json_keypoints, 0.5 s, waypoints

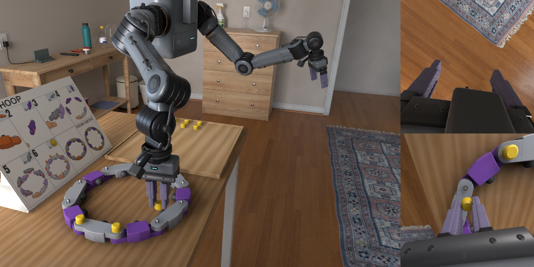R 395 -753 79, 0 1 -100, -98 -22 0, 21. L 639 354 159, 21 28 -94, 57 -81 -11, 94. Base. Camera 762 -1337 561, -37 84 -40, 91 41 2
{"right": {"points": [395.1, -754.3, 199.3, 414.8, -748.6, 79.3, 375.1, -757.4, 79.3]}, "left": {"points": [613.9, 320.3, 271.4, 671.8, 307.1, 152.5, 606.9, 400.0, 165.4]}, "base": [0.0, 0.0, 0.000]}

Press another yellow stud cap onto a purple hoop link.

{"right": {"points": [398.4, -770.5, 182.1, 407.7, -768.2, 62.1, 388.1, -772.0, 62.1]}, "left": {"points": [613.9, 320.8, 271.5, 671.7, 307.6, 152.6, 606.8, 400.5, 165.4]}, "base": [-0.2, 0.1, 0.000]}
